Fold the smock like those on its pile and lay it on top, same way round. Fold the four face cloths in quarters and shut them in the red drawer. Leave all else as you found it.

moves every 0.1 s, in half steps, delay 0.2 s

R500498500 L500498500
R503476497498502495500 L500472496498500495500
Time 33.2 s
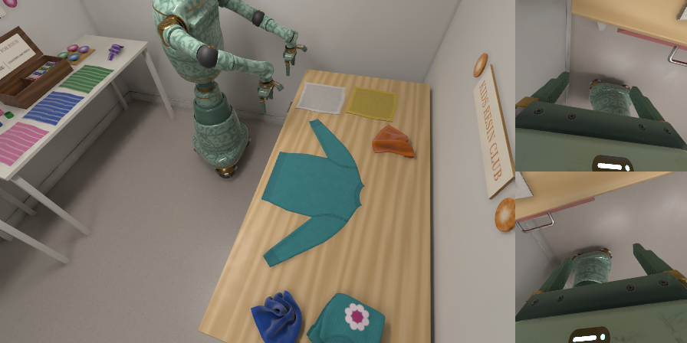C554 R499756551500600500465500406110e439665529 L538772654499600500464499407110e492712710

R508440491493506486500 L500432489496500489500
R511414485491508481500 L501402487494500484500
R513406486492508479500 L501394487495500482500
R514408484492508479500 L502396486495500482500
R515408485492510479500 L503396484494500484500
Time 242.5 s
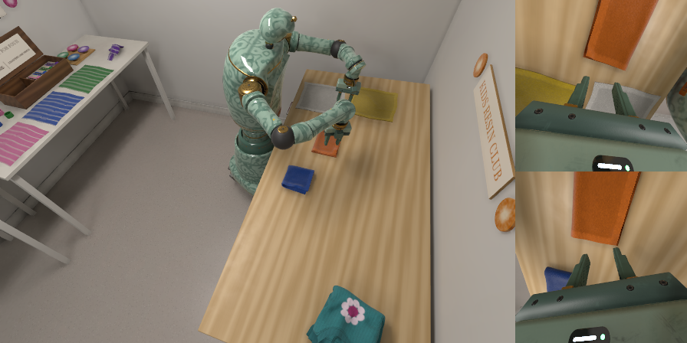C554 R571755474490599505599509508044e513700437 L595750536487599492405490529043e600716611

R491492505497468492500 L496482520495506491500
R493498506499464497500 L497486521494502499500
R495502507500464500500 L498488519494500504500
R495504507500464500500 L498488519494500504500
R493504506500464500500 L498488519493500501500
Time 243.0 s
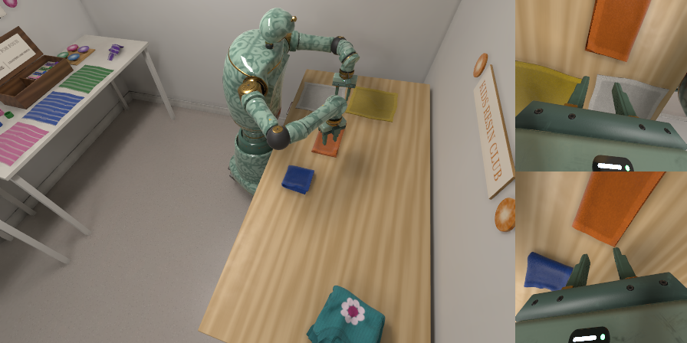C554 R569753475500600500593500537044e509698435 L594746541496599488406500535043e600715617

R493502506500464500500 L500488520493500501500
R493502506500464500500 L500486520494500504500
R493502506500464500500 L498486519494500504500
R493502506500464500500 L498488519492500503500
R492502508500464500500 L497488521492500503500
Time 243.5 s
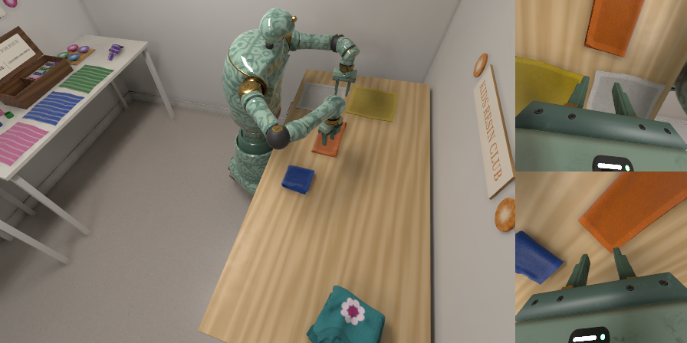C554 R568754477500600500575500566044e508697435 L594742546493598482406500535043e600715624

R492502508500464500500 L499488522494500504500
R493502506500464500500 L498486519494500504500
R493502506500466500500e499488502 L498486519493500501500
R493502506500468500500e499490502 L499488517493500501500e495510522
R496500505500478500500 L499492513
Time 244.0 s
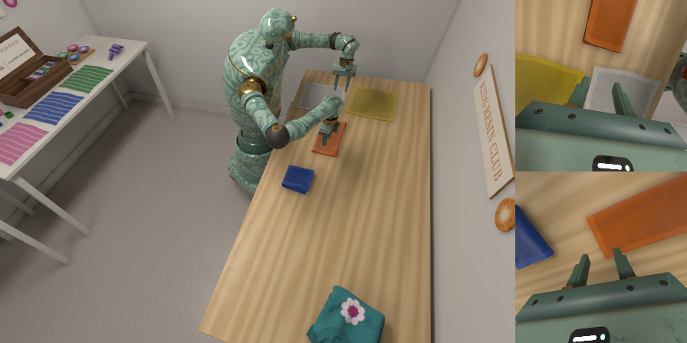C554 R566755478500600500549500587044e508697435 L594739552490597476406499535043e600716631

hold
hold
hold
R499518502508504497500
R502538501516506494497
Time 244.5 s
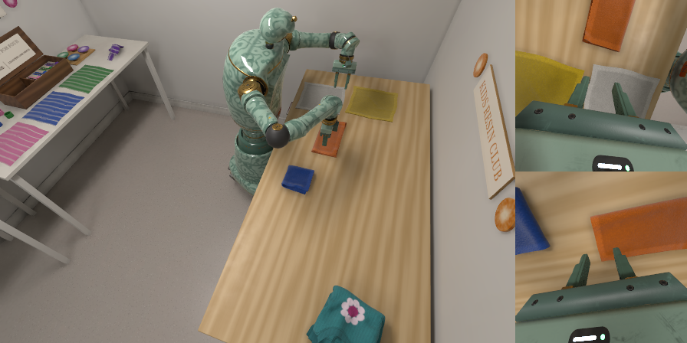C554 R565756479500600500535500594044e508695435 L594738554490596473406500535043e599717634

R500546500518506493500
R500544500518506493500
R499542502
R500538500
R500536500501500498500
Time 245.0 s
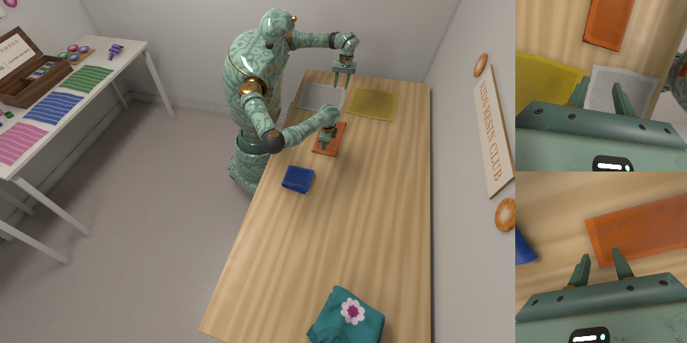C554 R566764479504599512538487591041e503702433 L594738554490596473406500535043e599717634

R499536502
R499522502
hold
hold
R498498499
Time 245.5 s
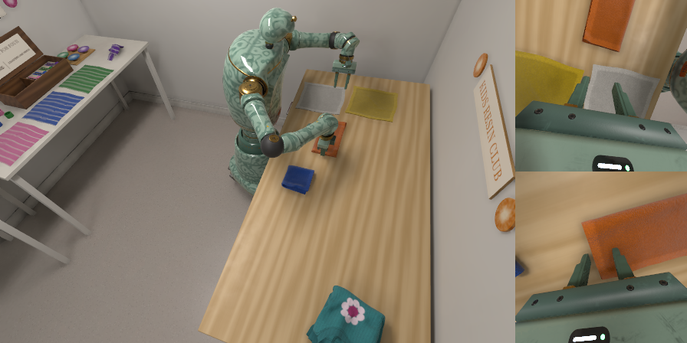C554 R566774479505599514539485591041e502707433 L594738554490596473406500535043e599717634

hold
R500502500
R499504502
R499504502
R498504499
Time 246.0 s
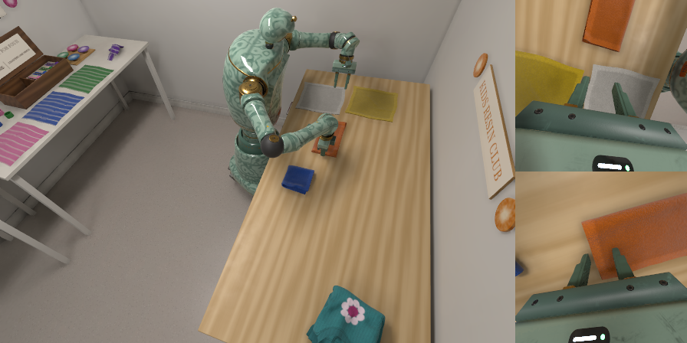C554 R566774479506599514539485591041e502707433 L594738554490596473406500535043e599717634

R498504499
R500504500
R499506502
R499506502
R497504501
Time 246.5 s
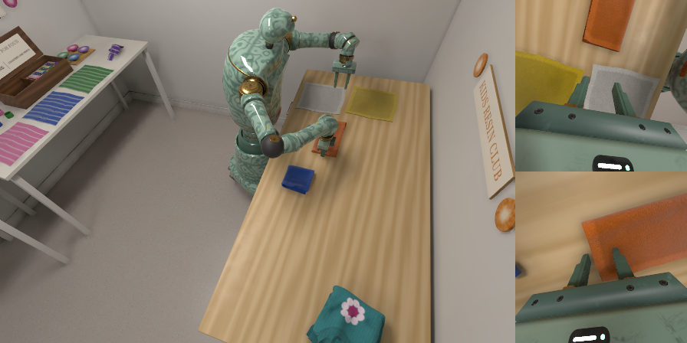C554 R566775479506599514539485591041e503707433 L594738554490596473406500535043e599717634

R498504499
hold
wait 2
R500504500500500500495
R499504502
R501504503500500500496
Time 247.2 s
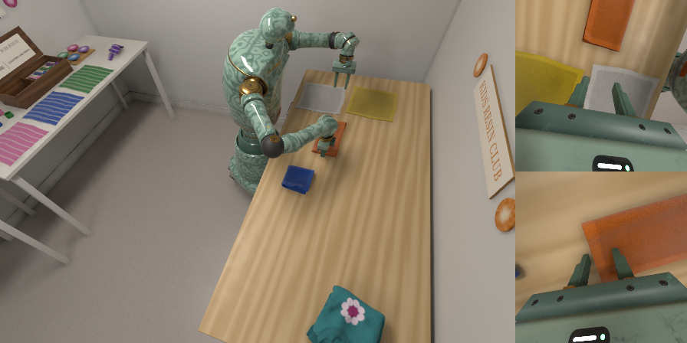C554 R566776479506599514539485591035e503708433 L594738554490596473406500535043e599717634

R500504504
R500502504500500500496
R502504505
R500502504502500501495
R500504504
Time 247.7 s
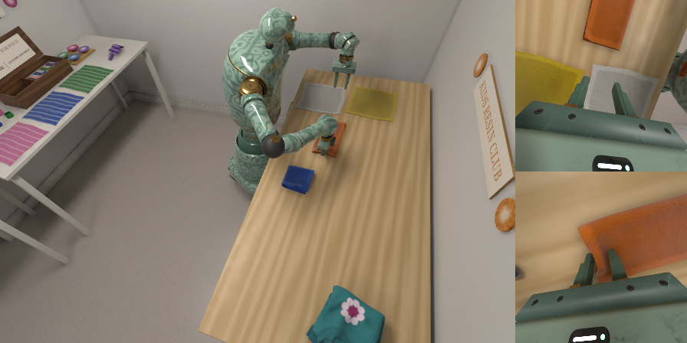C554 R566776480506599514539485591027e503708433 L594738554490596473406500535043e599717634

R500504504500500500496
hold
R501504503499500502491
R502504505499500502491
R501506507500500500494
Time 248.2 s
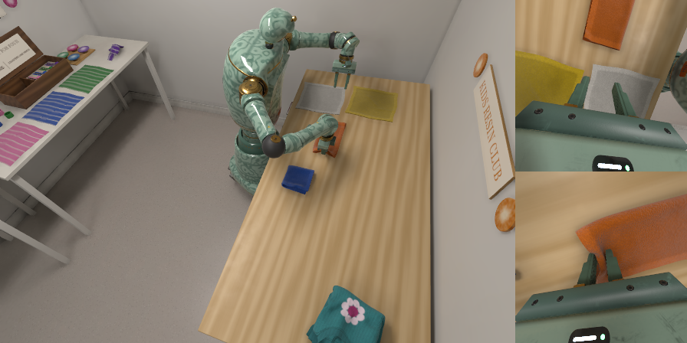C554 R566776481506599514538484591011e504708434 L594738554490596473406500535043e599717634

R501504507500500500494
R501506507
hold
R500504504
R499504502
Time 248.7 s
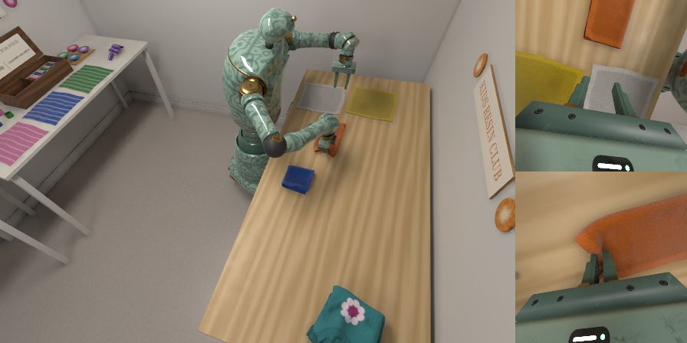C554 R567776482505599514539485591009e505708434 L594738554490596473406500535043e599717634

hold
hold
R500482504497500501500 L502498505
R502460510 L506496511497500501500
R505448518493500501500 L506496516
R508446526490500502500 L504496517
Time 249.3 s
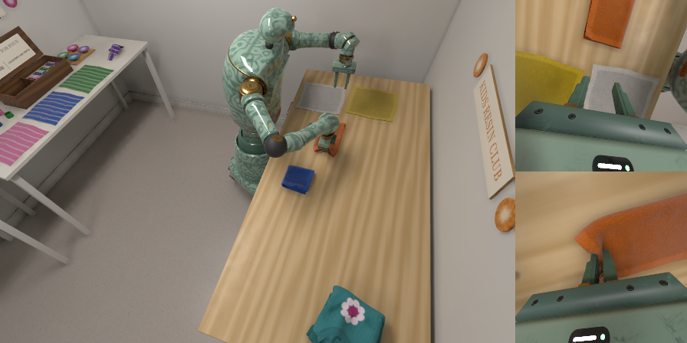C554 R567775483505599514539485591008e506708434 L594738554490596473406500535043e599717635

R512450532487500505500 L504494515
R516454538486500507500 L504494515497500501500
R519460546484500506500 L504496515
R520468550482500507500 L504498517
R520476555479500508500 L504496515
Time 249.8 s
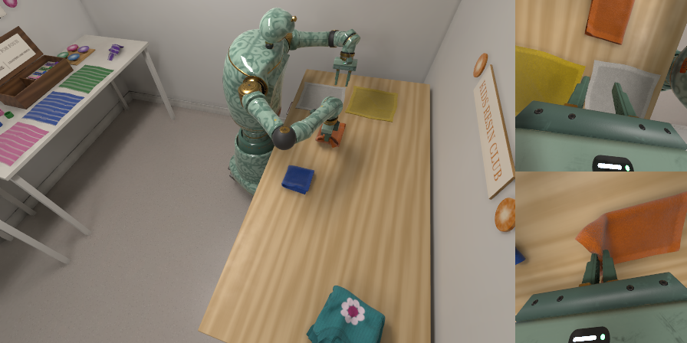C554 R570762490502600505539495592008e516700438 L596736558489595471406500535043e598717639

R522482555477502507500 L504494515
R523490556477500507500 L506494516498500499500
R523498558479500508500 L504496515497500501500
R522506555480500506500 L504496515
R518512549482500505500 L504496515
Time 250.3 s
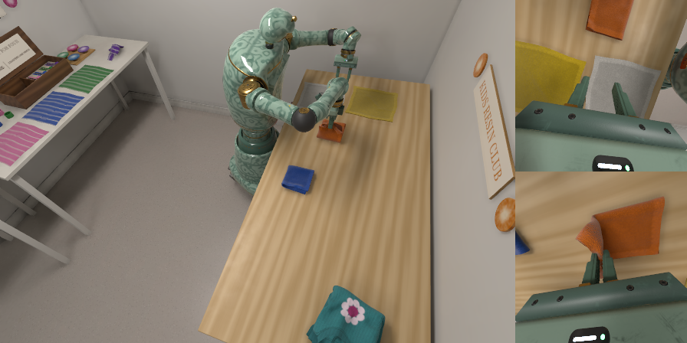C554 R576756504495599486539515591008e536692454 L597735562489595470406500535043e597717643

R511510531488500503500
hold
hold
hold
hold
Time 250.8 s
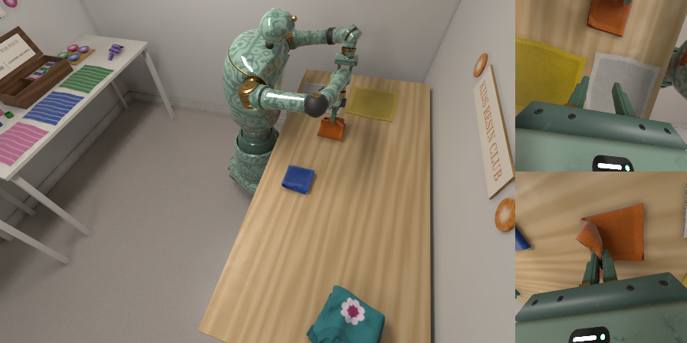C554 R580758514490596473538529588008e547690468 L598735565488594469406500535043e596716646

hold
R504510511494498504500 L500498509498500499500
R509522524486498507500 L502496516
R511534531484500506500 L505496519
R508540526487500505500 L504494515497500501500
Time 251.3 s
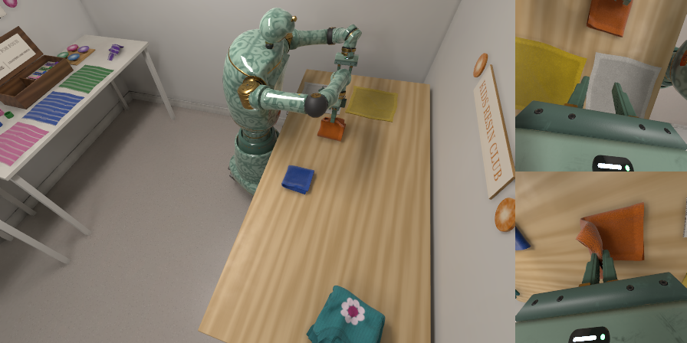C554 R580759514490595472537530588008e548691470 L598735565488594469406500535043e596717647

R506546516 L503494512e495506511
R504546511497500501500 L503496514
R501530507497500501500
hold
R498500499
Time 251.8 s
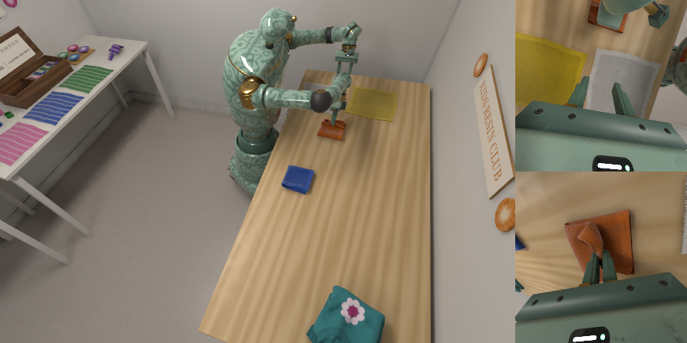C554 R583770520486592463536540585008e555697481 L600734570488594468406500535043e595717650

hold
hold
L499498502
R499496502503500497513
R501494503509500495500
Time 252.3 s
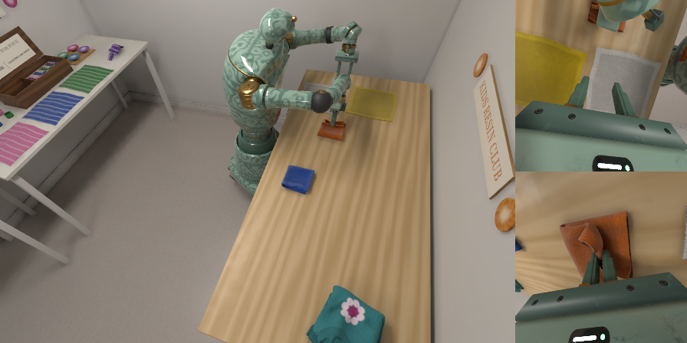C554 R583771520485591462535541584008e555698482 L600734570488594468406500535043e595717651

R503492508518500493513
R505488518526500492500
R507486525526500490500
R508488526524500491500
R509490524521500492500
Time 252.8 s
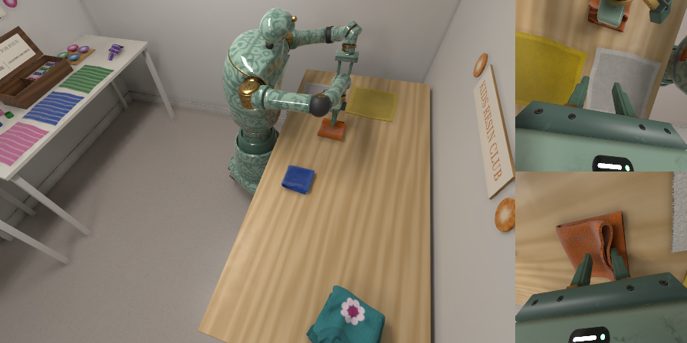C554 R584769522490596474537528588034e553699476 L600734570488594468406500535043e595717651

R507492523518500493500
R506486520516500494504
R504474515513500495500
R500468509512500497505
R499466506512500497500
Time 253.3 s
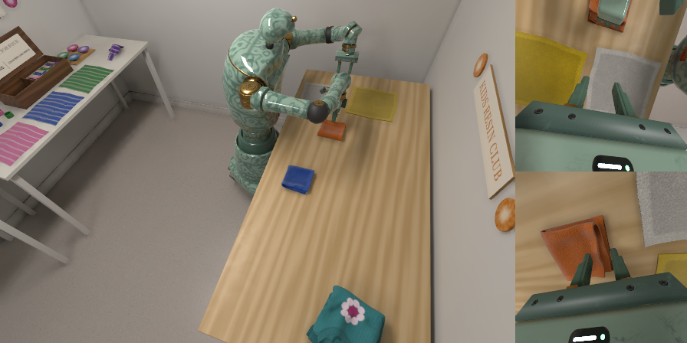C554 R586767528497600492539509592036e550702471 L600734570488594468406500535043e595717651

R499464497508500497500
R494462484
R488460473
R488460468
R487460470
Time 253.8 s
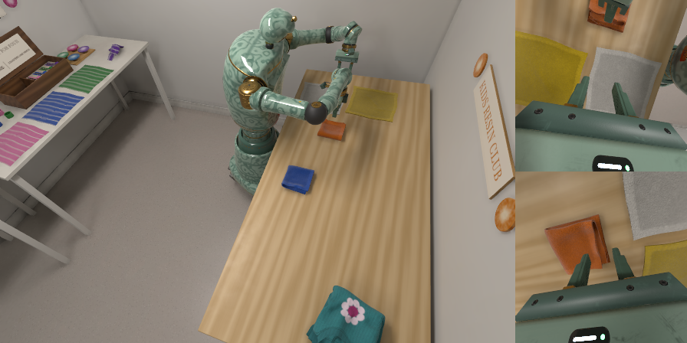C554 R586757528500600500539500592041e548699467 L600734570488594468406500535043e595717651

R487462470
R491468476500500500500
R494484489
hold
hold
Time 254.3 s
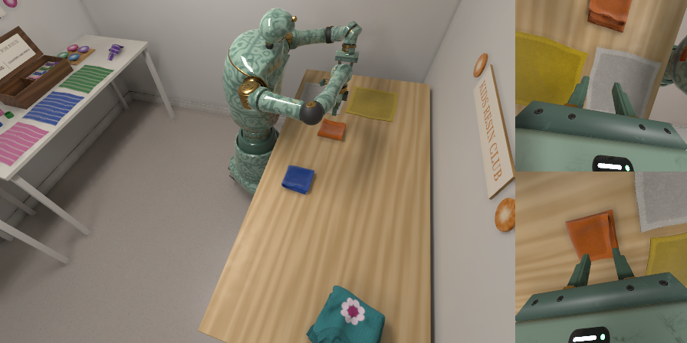C554 R583747520500600500539500592041e542693460 L600734570488594468406500535043e595717651

hold
B496500500
B483499500
B467499499
B455499499
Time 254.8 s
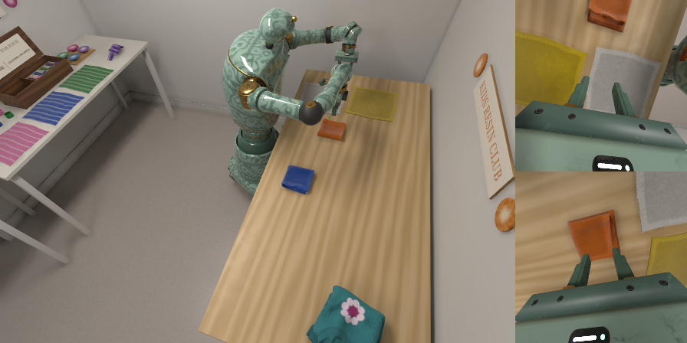C554 R582748520500600500539500592041e542693460 L599734570488594468406500535043e594717651

B450499499
B453499499
B465499499
B482499499
hold
